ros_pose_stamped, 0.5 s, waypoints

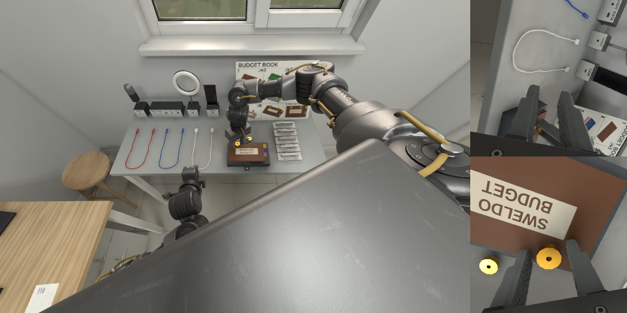R 519 -256 58, 1 0 -100, -8 100 0, 38. L 438 -24 130, 75 -31 -58, 55 -19 82, 21. Base. Camera 110 -31 728, 45 -23 -86, -46 -89 0
right_pose: {position: {x: 0.5193, y: -0.2561, z: 0.0583}, orientation: {x: -0.042, y: 0.999, z: 0.002, w: 0.003}}
right_gripper: {position: 0.0383}
left_pose: {position: {x: 0.4384, y: -0.0242, z: 0.1298}, orientation: {x: 0.730, y: 0.506, z: 0.250, w: 0.385}}
left_gripper: {position: 0.0213}
base: {forward: 0.0000, left: 0.0000, turn_left: 0.000}

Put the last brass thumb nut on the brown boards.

right_pose: {position: {x: 0.5118, y: -0.2563, z: 0.0888}, orientation: {x: -0.194, y: 0.981, z: 0.001, w: 0.002}}
left_pose: {position: {x: 0.4385, y: -0.0239, z: 0.1297}, orientation: {x: 0.730, y: 0.506, z: 0.250, w: 0.385}}
